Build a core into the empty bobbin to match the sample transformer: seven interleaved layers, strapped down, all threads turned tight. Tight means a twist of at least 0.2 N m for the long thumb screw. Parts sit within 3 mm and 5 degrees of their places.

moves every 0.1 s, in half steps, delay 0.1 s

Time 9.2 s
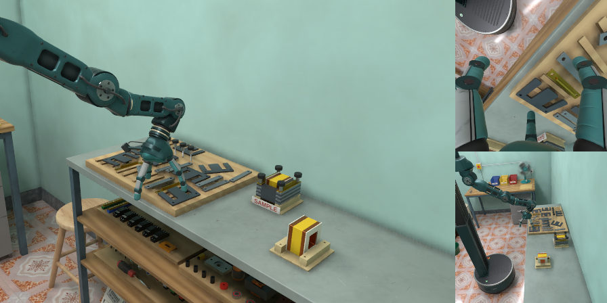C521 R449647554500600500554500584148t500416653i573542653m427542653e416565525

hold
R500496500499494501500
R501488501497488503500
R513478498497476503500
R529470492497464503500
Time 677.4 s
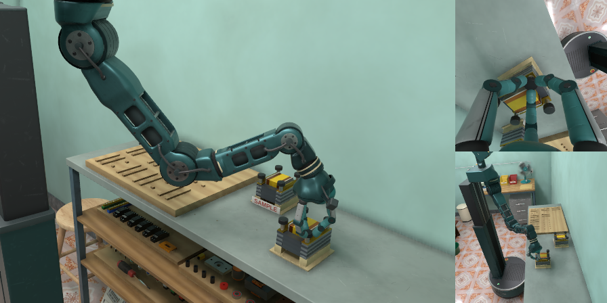C521 R552639484500600500404500529017t500483652i514508652m485509651e472602493

R499498501500568500500t500523488i474485482m525485482
R499498501500580500500t500524486i472484479m527484480
R499498501499584501500t500527484i470482476m530482477
R500498500499586501500i469481475m531482476
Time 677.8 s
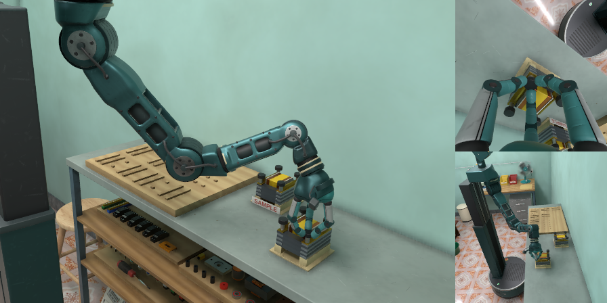C521 R552639484500600501430500572017t500483652i514508651m485509651e475600496

R500498500500586500500
R500498500500586500500t500527484
R500498500500586500500
R500498500499584501500
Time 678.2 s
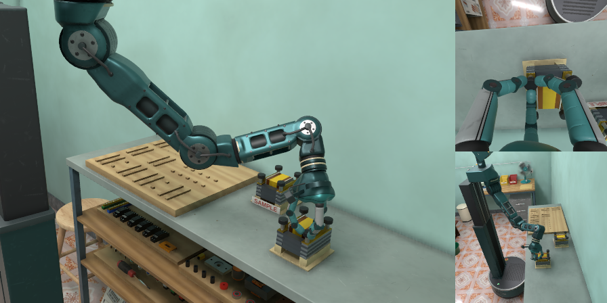C521 R552639484500600500486500599017t500483652i514508651m485509651e483593499

R500498500499576501500
R500498500500562500500
R499498499501538499500
hold
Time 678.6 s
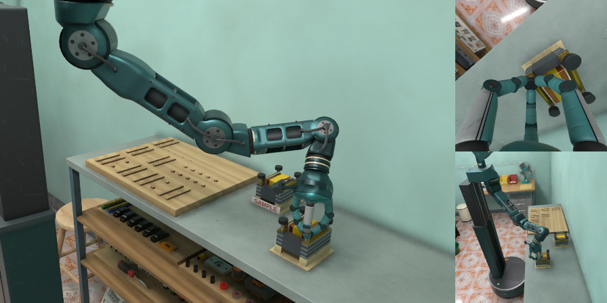C521 R552639484500600499535500594017t500483652i514508651m485509651e491583499

R499498499501504501500
hold
hold
hold
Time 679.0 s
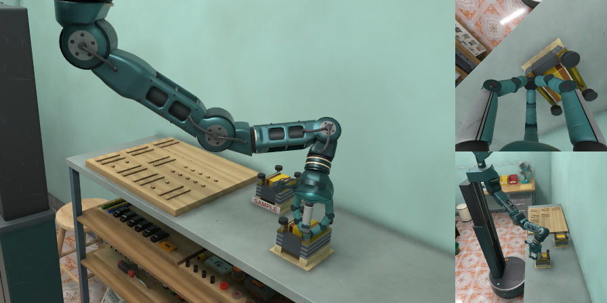C521 R552639484500600500537500593017t500483652i514508651m485509651e492581499

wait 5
Rt500514494i483490490m517490490
Rt500499500i499500500m501500500
Ri501500500m499500500
Rt500499500i501501500m499501500
Rt500499499i501501499m499500499
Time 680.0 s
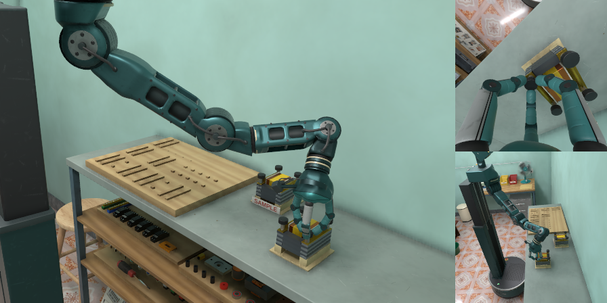C521 R552639484500600500538500593021t500481652i516509652m483510652e492581499

Rt500497499i502501499m499501499
hold
Rt500498500
hold
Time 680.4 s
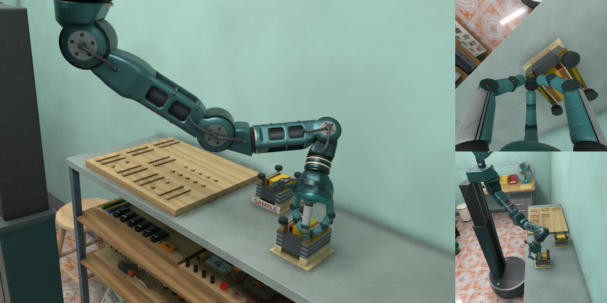C521 R552639484500600500538500593025t500479651i518510651m481511651e492581499

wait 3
R501500501
Rt500499501i501501501m499500501
R501500501
Ri502501501
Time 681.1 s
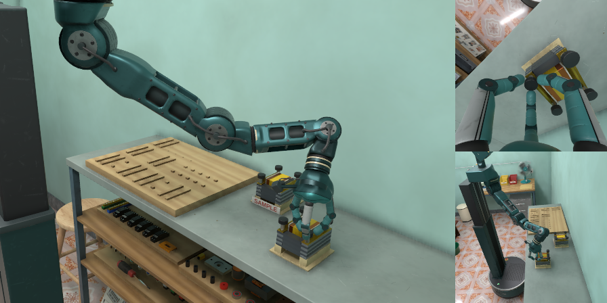C521 R552639484500600500538500593028t500477652i519511652m481511652e493581499

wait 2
R500498500
R500496500500494500500
R500496500500462500500m499500500
R500500500500428500500
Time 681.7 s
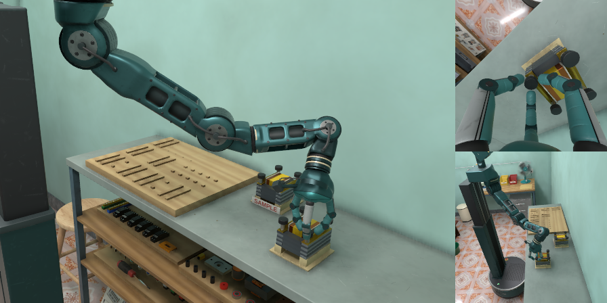C521 R552638484500600500534500594029t500477652i520511652m480511652e493581499

R500502500500410500500
R500500500499408499500
R497500500499408499500
R499500499500408500500
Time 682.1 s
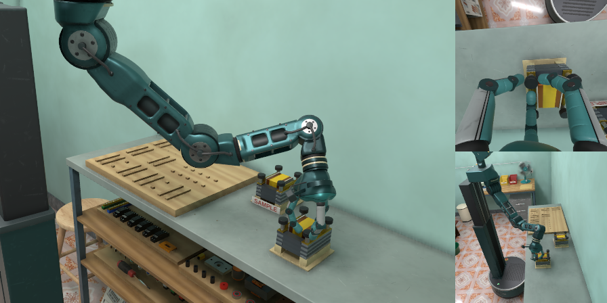C521 R552638484500600500470500595029t500477652i520512652m480512652e484592499

R499500499500408500500
R499500499500408500500
R499500499500408500500
R500500500501414499500
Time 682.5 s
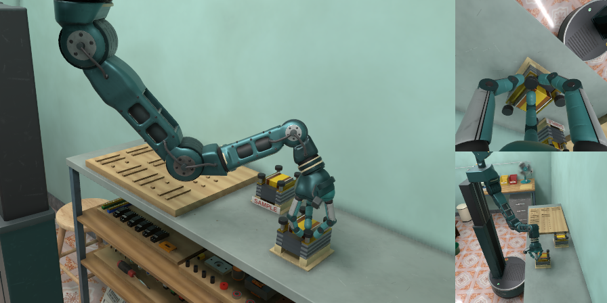C521 R552638484499600500416500555029t500477652i520512652m480512652e475600496

R501502499501448499500
R500502497500480500500
hold
R499502501
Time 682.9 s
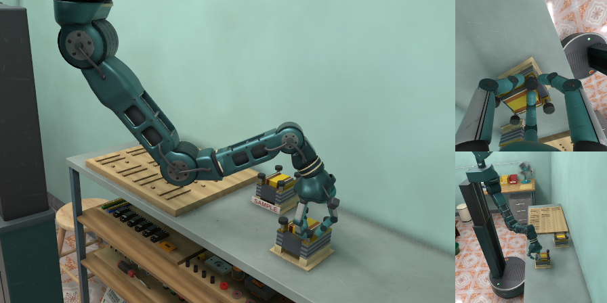C521 R552638484500600500403500525029t500477652i520512652m480512652e473602493

hold
hold
hold
Rt500505500i496498500m504498500
hold
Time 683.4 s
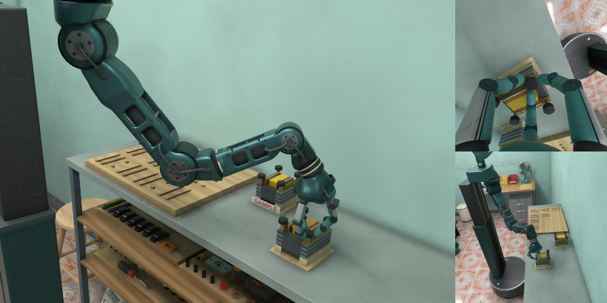C521 R552639484500600500403500525029t500477652i520512652m480512652e473602493

Rt500505500i496497500m504498500
Rt500501500i496497500m504497500
Ri499500500m502499500
Rt500511495i487492493m513493493
Rt500522488i475485483m525486483
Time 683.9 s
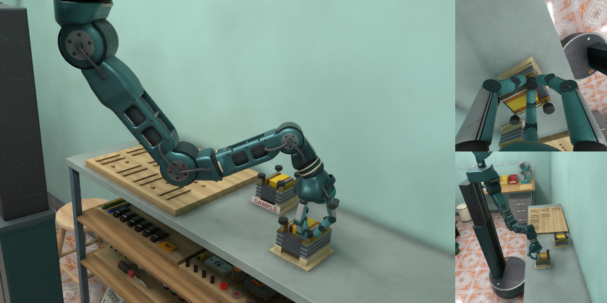C521 R552639484500600500403500525021t500481653i516510653m483510653e473602493

Rt500529482i467481473m533481473
R500498500m532481475
Rt500527484
Ri468481475m531482476
hold
R500498500500514500500
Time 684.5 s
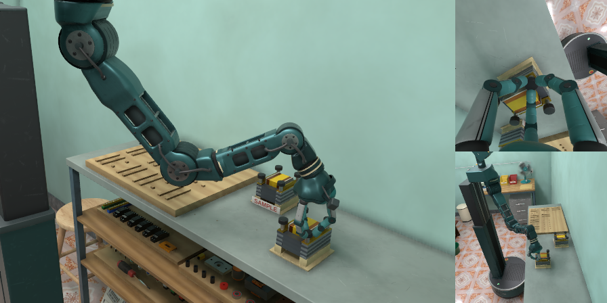C521 R552639484500600500403500525017t500484652i515509652m485509651e473602493

R500498500500538500500
R500498500500560500500
R499498501500574500500
R499498501500584500500
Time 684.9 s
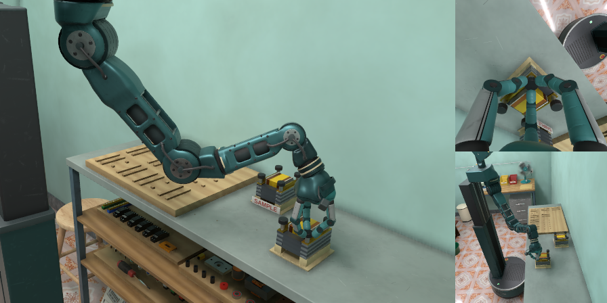C521 R552639484500600500416500554017t500484652i515508652m485509651e474601495

R499498501500588500500
R500498503499588499500
R500498503500588500500
R499498501500588500500
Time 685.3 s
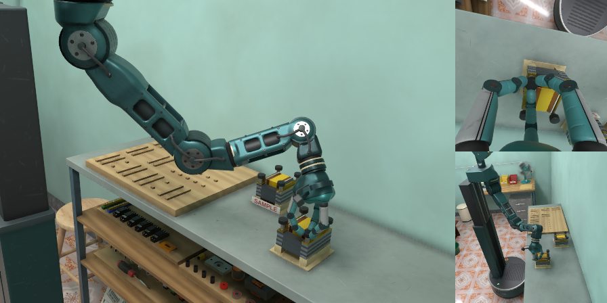C521 R552639484501600500463500593017t500484652i515509652m485509651e480596498

R500498503500588500500
R501500501500582503500
R501502501500572503500
R500508500500552503500t500520487i471483477m528484478
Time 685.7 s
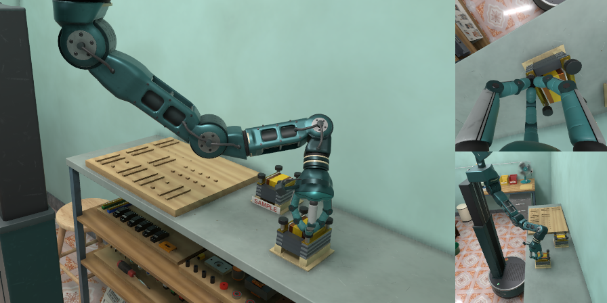C521 R552637484501600500521500598009t500489649i512507650m488507650e489586499

R500510500500526503500
hold
hold
hold
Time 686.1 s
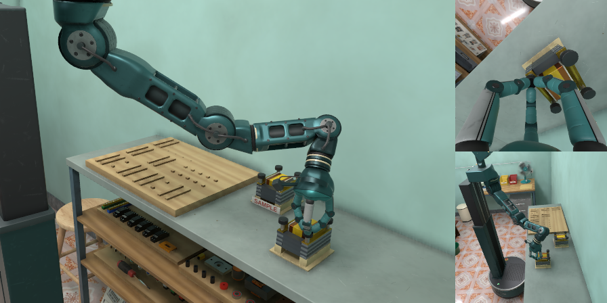C521 R552637484500600499537501593009t500489650i512507650m488507650e493580499

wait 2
Rt500518489i474485480m526485481
Rt500507495i486492491m513492491
Rt500493501i502501500m498501500
Rt500488503i508504502m492505502
Rt500486504i509505503m490505503
Rt500487504i510506503m490506503
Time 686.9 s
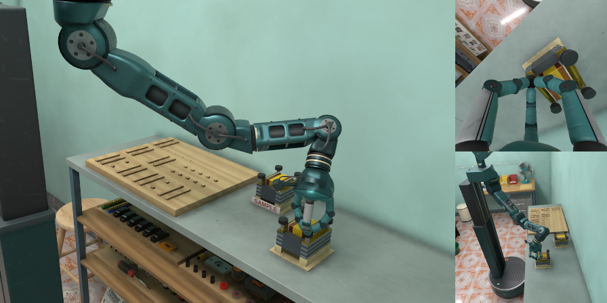C521 R552637484500600499538501593013t500486649i513508650m487508650e493580499

Rt500496501i508504502m496502501
Rt500501500i501501500m500500501
Ri498499500m501499500
hold
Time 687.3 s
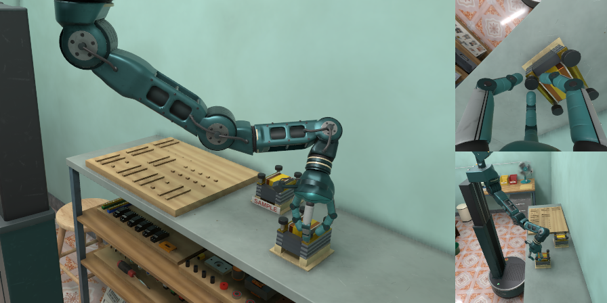C521 R552639484500600500538500593034t500475653i523513653m479512653e493580499

hold
R500500500
hold
hold
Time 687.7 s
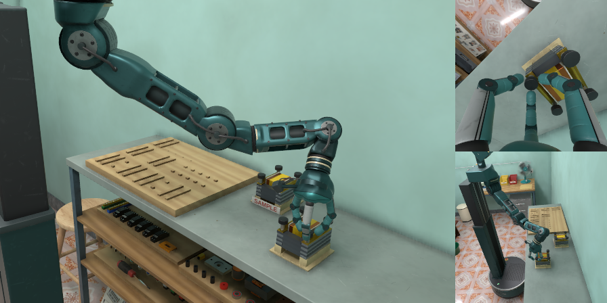C521 R552639484500600500538500593030t500476653i520512653m479512653e493580499

R500494500
R500488500501500501500
R500482500500500503500
R500478500500500503500
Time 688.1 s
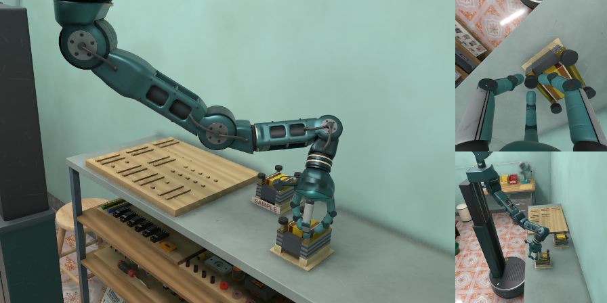C521 R552637484499600500538500593030t500476653i520512653m479512653e493580499

R501480501500500503500
R500484500500500503500
R500492500500500503500
hold
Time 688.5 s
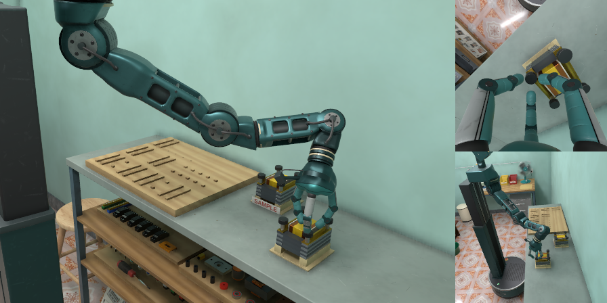C521 R552633484497600500538501593030t500476653i520512653m479512653e494578499

R500500500
hold
hold
R500490500e500490500
R500474500e500474500
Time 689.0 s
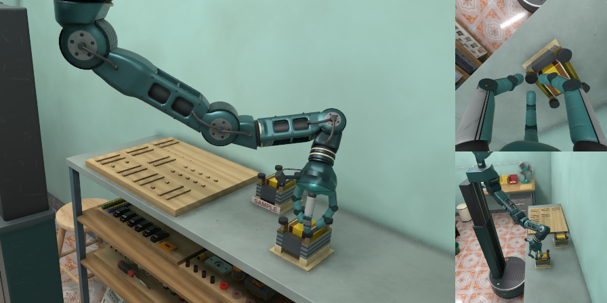C521 R552633484496600500538501593030t500476653i520512653m479512653e495577499

R500458500e500462500
R499450501e500458500
R499448501e500458500
R500456500e500458500
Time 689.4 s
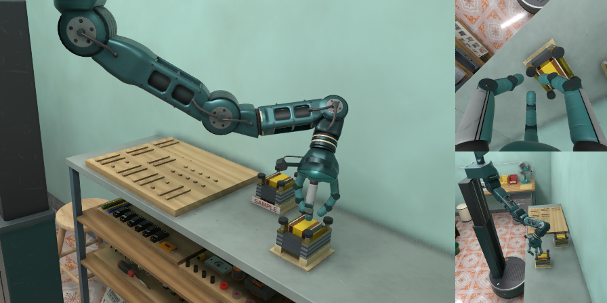C521 R552624484497600500538501593030t500476653i520512653m479512653e495570499

R500460500e500458500
R500460500e500458500
R500464500e500458500
R500478500e500466500
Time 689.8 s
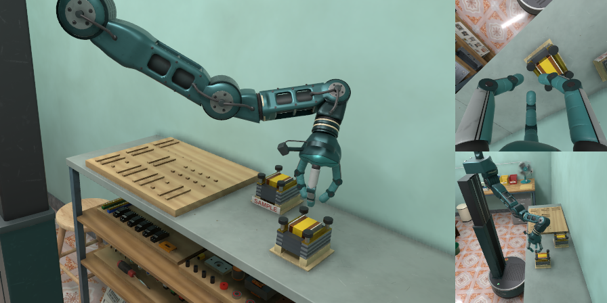C521 R552615484497600500538501593030t500476653i520512653m479512653e495561499

Re500482500
hold
R500500500
hold
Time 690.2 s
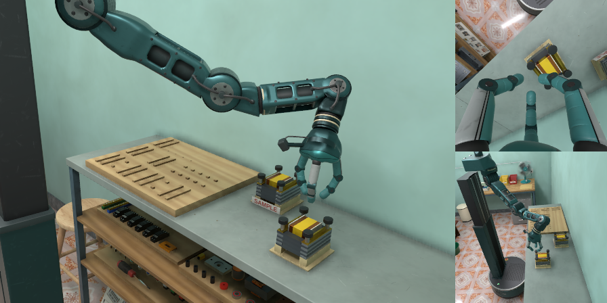C521 R552613484496600500538501593030t500476653i520512653m479512653e495557499

hold
R496502502500490500500t500506500i495497500m505497500
R492506506501478499500
R488514510501460499500t500506500i495497500
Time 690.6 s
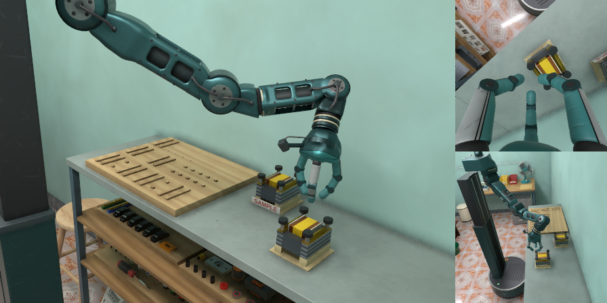C521 R552613484497600500533501594025t500479653i518511653m481511653e494558499

R484520515501444499500t500503498i496498498m504498498
R481526518501430499500t500510495i487492493m513493493
R478528521501424499500t500503499i496498498m503498499
R478528521501422499500t500507498i491495496m508495496
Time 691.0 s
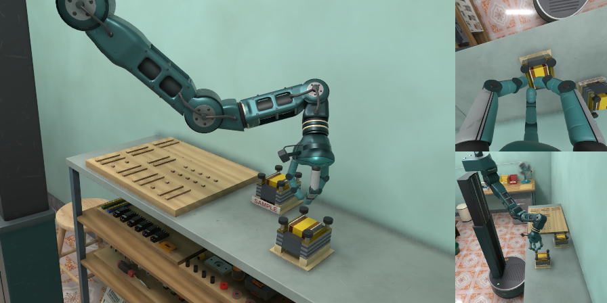C521 R548618487497600500490499599006t500488650i509505649m490506649e485570501

R479526519501422499500t500510496i488493493m512493493
R479526519501420499500t500496502i506503503m495503503
R478528521501420499500m493504504
R477528519501422499500
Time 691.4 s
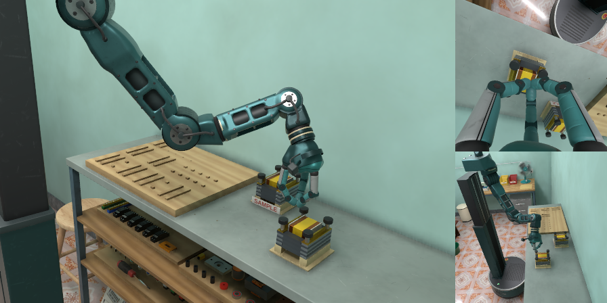C521 R544624492498600500436499577003t500489650i508505649m491505650e472582501

R478528518501422499500
R481526518501428499500
R484524515501438499500
R488520510501456499500
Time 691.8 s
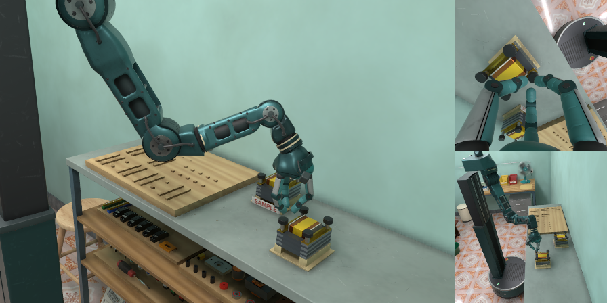C521 R540629496499600500406499533014t500484652i514508652m486508652e461589499

R493514504501474499500
R497508503501488499500
hold
hold
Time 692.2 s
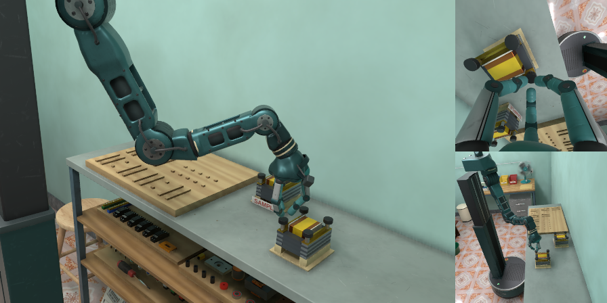C521 R538632497500600500401500515015t500484652i514508652m486508652e457591498

hold
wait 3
R500514500
R500528500
R499530499
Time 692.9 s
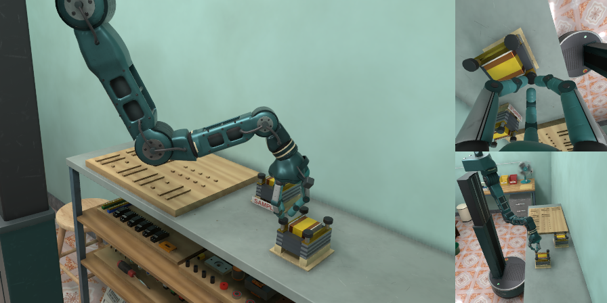C521 R538634497500600500401500516015t500484652i514508652m486508652e457591498

R500520500500508500500
R497512500499548501500
R499512501499592501500m500500501
R500512500499616501500i500500501
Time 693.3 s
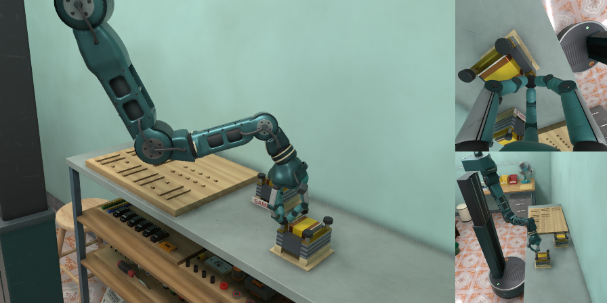C521 R538636497500600500407500538015t500484652i514508652m487508651e457591499

R500510500499622501500
R500510500499622501500t500504499i495497498m503498499
R500510500499620501500t500506498i494496497m505497498
R500510500500620503500
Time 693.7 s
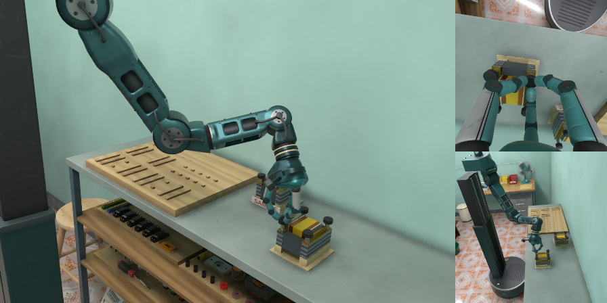C521 R538636497501600501470500595014t500484652i513508652m487507651e466586504

R500508500500606503500
R500492500499524501500i494496497m506497498
R500480500499436501500i495497498m505497498
R499480499499390501500t500501500i497498499m502499499
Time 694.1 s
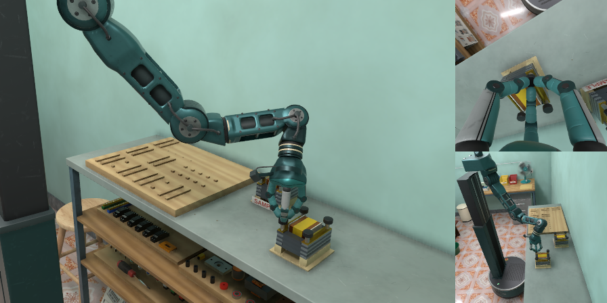C521 R538635497500600501510499600008t500488651i511507651m490506651e476579505

R496488499499382501500t500495502i504502502m495503502
R494496497500382500500
R499502499500380500500
R501518499501380499500
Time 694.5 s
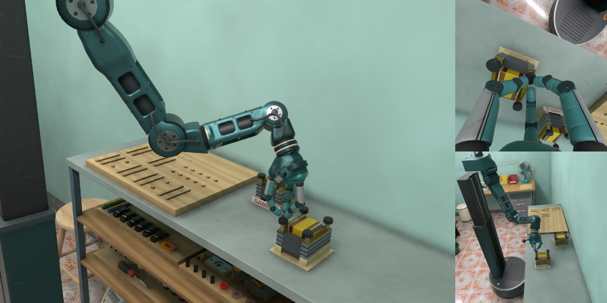C521 R538633497499600500431499572013t500485652i512507652m487507652e464587503

R501532499500398497500
R499524499500480497500
R497512500501566499500
R499512501501610501500
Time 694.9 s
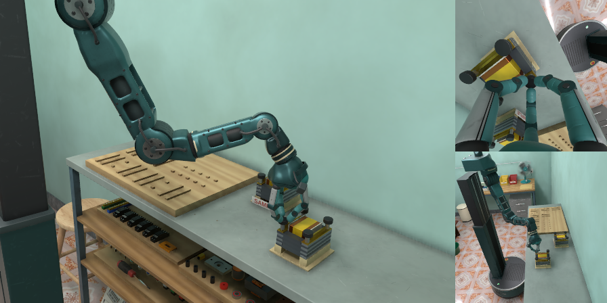C521 R538636497500600500408501539015t500484653i513508652m486508652e457591499

R501512501500622503500i501501501m500500501
R501512501500622503500
R500510500499622501500
R500510500499622501500
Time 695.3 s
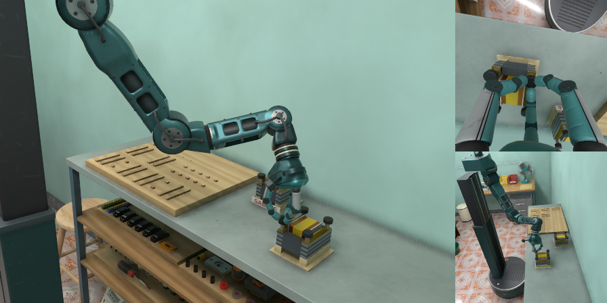C521 R538636497500600501469499595015t500484653i514508652m486508652e466586503

R500508500499608501500m500500501
R500492500497526503500t500501500i501501502
R500478500500438503500
R499480499499392501500
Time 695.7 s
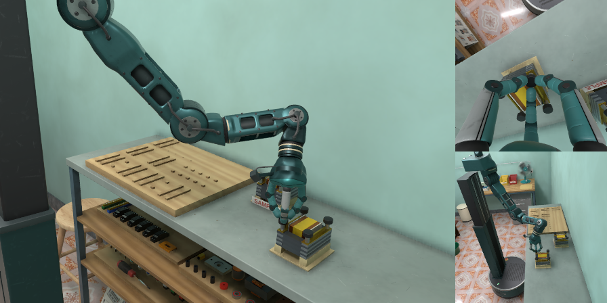C521 R539635497500600501509499600016t500484653i515509653m486508653e476579505

R496490499497382500500i499499499
R494496500500382500500
R499502499500382500500
R500520497500382500500
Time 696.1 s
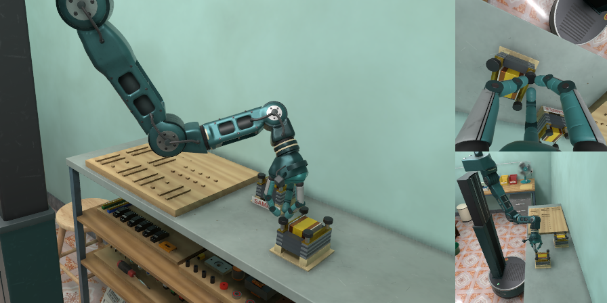C521 R538633497499600500431499572014t500485653i514508653m486508653e464587503

R501532499500396497500
R501524499501478499500
R497512500500566500500t500499500
R499512501501612501500
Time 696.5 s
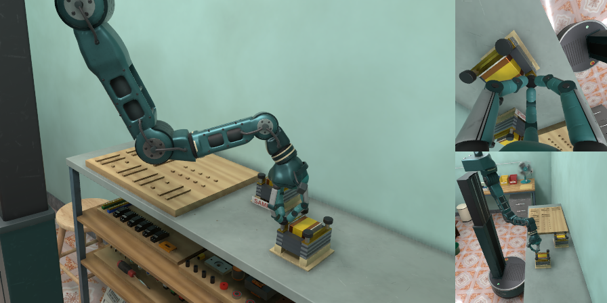C521 R538636497500600500408500538015t500484653i514508652m486508653e457591499

R500512500501622501500
R500512500500624503500
R500510500497622503500m499500500
R500510500497622503500
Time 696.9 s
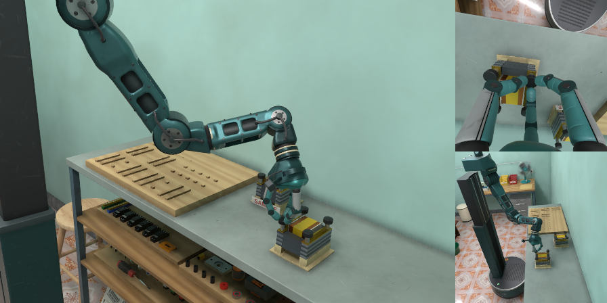C521 R538637497501600501469499595015t500484652i514508652m486508653e466586503

R500506500499608501500
R500492500499526501500
R500478500499438501500
R497478500499392501500t500501500
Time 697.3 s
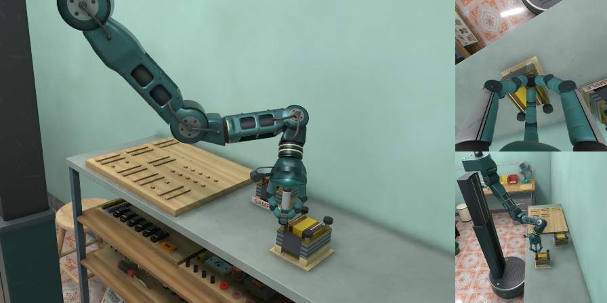C521 R539635497501600501509499600016t500484653i514508653m486508652e476579505

R494488497499390501500
R494496497497430500500
R499500499499474499500
R503502500
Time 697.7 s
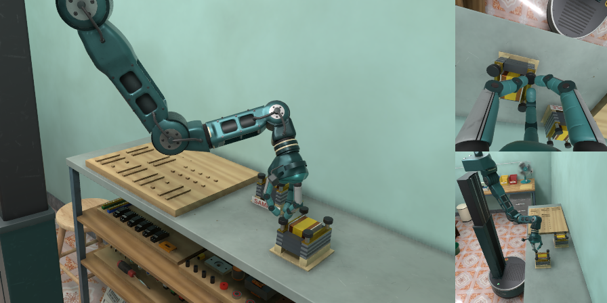C521 R538633497500600500449500586015t500484652i514508653m486508652e465586503

hold
hold
hold
R496500499
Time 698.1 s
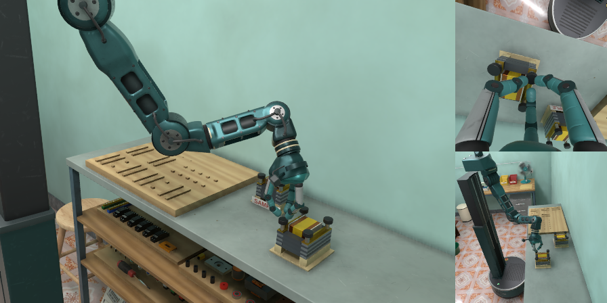C521 R538633497500600500449500586015t500484652i514508653m486508652e465587503

R496500499
hold
hold
R500500500500452500500
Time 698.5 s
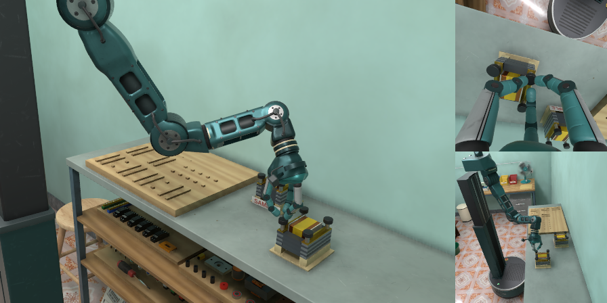C521 R538633497500600500449500586015t500484652i514508653m486508652e464587503

R499502501500402500500
R497516500500382500500
R499528499500396500500
R501524499501478499500
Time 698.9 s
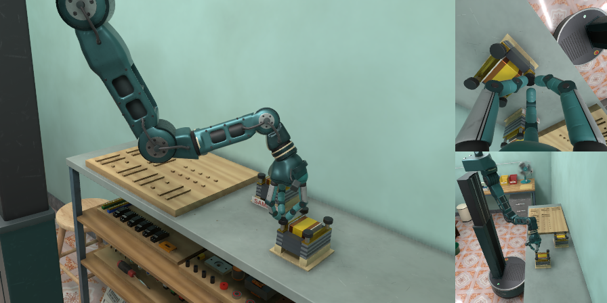C521 R537635497499600500407499537015t500484652i514508653m486508652e458590500

R500514500501566499500
R500514503500610500500t500497501
R499512501500620503500m501500500
R500512500500622503500t500496502
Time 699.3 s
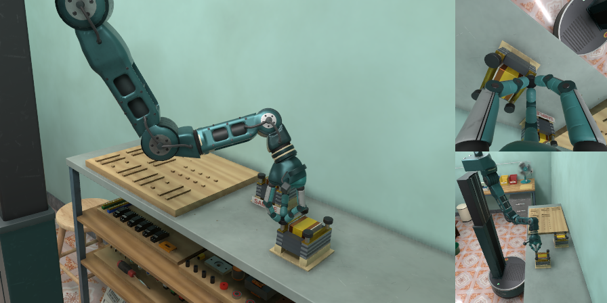C521 R538636497501600500432500573014t500487651i514508653m486508652e460589501

R499512499500622503500
R499512499500622503500t500495503
R499508499499606501500t500494503
R499494499497524503500t500494504m501499500
